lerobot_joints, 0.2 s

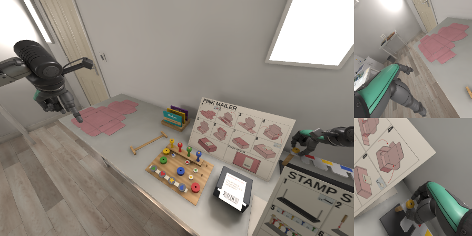R joints 80 74 -88 81 84 -41 7, 561 -469 130, 0 1 -100, 100 3 0, 19, tips 14 23 125, 15 71 125, 7 43 74, -10 40 66, -21 39 60. L joints 112 85 -91 116 60 -106 88, 427 452 328, 1 0 -100, -42 -91 -1, 96, tips 15 12 123, 24 -106 124, 6 -107 125, -10 -40 66, -21 -39 59. Torso joints 298. Base. Head 9 31. Camera 120 13 570, 80 13 -58, 15 -99 -1
{"right_j1.pos": 80.0, "right_j2.pos": 74.4, "right_j3.pos": -88.0, "right_j4.pos": 80.6, "right_j5.pos": 84.3, "right_j6.pos": -40.9, "right_j7.pos": 6.8, "right_grip.pos": 19, "right_thumb_x.pos": 14.5, "right_thumb_y.pos": 23.3, "right_thumb_z.pos": 124.6, "right_index_x.pos": 15.3, "right_index_y.pos": 70.6, "right_index_z.pos": 125.0, "right_middle_x.pos": 6.6, "right_middle_y.pos": 43.1, "right_middle_z.pos": 74.2, "right_ring_x.pos": -10.0, "right_ring_y.pos": 40.0, "right_ring_z.pos": 65.6, "right_little_x.pos": -21.5, "right_little_y.pos": 39.3, "right_little_z.pos": 59.6, "left_j1.pos": 111.6, "left_j2.pos": 84.6, "left_j3.pos": -90.6, "left_j4.pos": 116.1, "left_j5.pos": 60.4, "left_j6.pos": -105.8, "left_j7.pos": 87.8, "left_grip.pos": 100, "left_thumb_x.pos": 15.3, "left_thumb_y.pos": 12.4, "left_thumb_z.pos": 122.9, "left_index_x.pos": 23.7, "left_index_y.pos": -106.2, "left_index_z.pos": 124.1, "left_middle_x.pos": 6.3, "left_middle_y.pos": -106.7, "left_middle_z.pos": 125.1, "left_ring_x.pos": -10.0, "left_ring_y.pos": -39.9, "left_ring_z.pos": 66.0, "left_little_x.pos": -21.2, "left_little_y.pos": -38.9, "left_little_z.pos": 59.3, "t1.pos": 298.5, "forward.pos": 0.0, "left.pos": 0.0, "turn_left.pos": 0.0, "pan.pos": 8.6, "tilt.pos": 31.5}

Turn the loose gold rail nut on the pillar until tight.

{"right_j1.pos": 76.8, "right_j2.pos": 71.3, "right_j3.pos": -83.0, "right_j4.pos": 70.4, "right_j5.pos": 107.1, "right_j6.pos": -45.8, "right_j7.pos": -31.6, "right_grip.pos": 19, "right_thumb_x.pos": 14.7, "right_thumb_y.pos": 23.4, "right_thumb_z.pos": 124.7, "right_index_x.pos": 15.2, "right_index_y.pos": 70.5, "right_index_z.pos": 124.9, "right_middle_x.pos": 6.6, "right_middle_y.pos": 43.2, "right_middle_z.pos": 74.5, "right_ring_x.pos": -10.0, "right_ring_y.pos": 40.2, "right_ring_z.pos": 65.8, "right_little_x.pos": -21.1, "right_little_y.pos": 39.1, "right_little_z.pos": 59.7, "left_j1.pos": 111.6, "left_j2.pos": 84.5, "left_j3.pos": -90.7, "left_j4.pos": 116.1, "left_j5.pos": 60.4, "left_j6.pos": -105.8, "left_j7.pos": 87.9, "left_grip.pos": 100, "left_thumb_x.pos": 16.2, "left_thumb_y.pos": 12.3, "left_thumb_z.pos": 122.8, "left_index_x.pos": 23.8, "left_index_y.pos": -106.2, "left_index_z.pos": 124.2, "left_middle_x.pos": 5.5, "left_middle_y.pos": -106.3, "left_middle_z.pos": 125.0, "left_ring_x.pos": -10.0, "left_ring_y.pos": -39.9, "left_ring_z.pos": 66.1, "left_little_x.pos": -21.0, "left_little_y.pos": -38.9, "left_little_z.pos": 59.3, "t1.pos": 298.5, "forward.pos": 0.0, "left.pos": 0.0, "turn_left.pos": 0.0, "pan.pos": 8.5, "tilt.pos": 31.5}
